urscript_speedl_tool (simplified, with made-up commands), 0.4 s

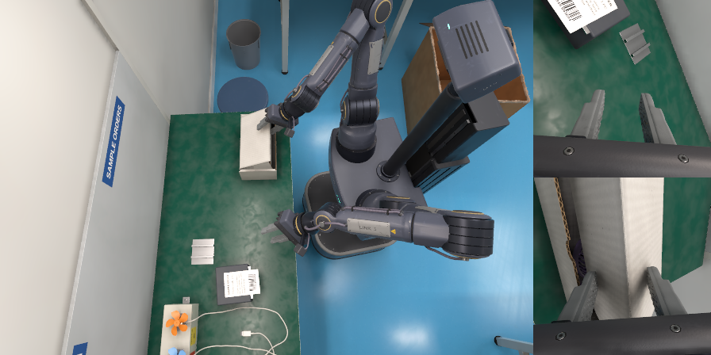R -49 1029 568, -58 81 -1, -81 -58 -1, 51. L -38 992 171, -74 67 -10, -61 -60 52, 36. Base. Camera 1960, -5 94 34, 100 5 0

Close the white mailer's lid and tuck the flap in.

right: speedl(in_tool([0.001, -0.003, 0.002, -0.01, 0.00, 0.00]), a=5)
right: rq_move(139)
left: speedl(in_tool([0.121, -0.086, 0.063, 0.15, -0.08, -0.69]), a=5)
left: rq_move(171)
set_base([0.000, 0.000, 0.000])
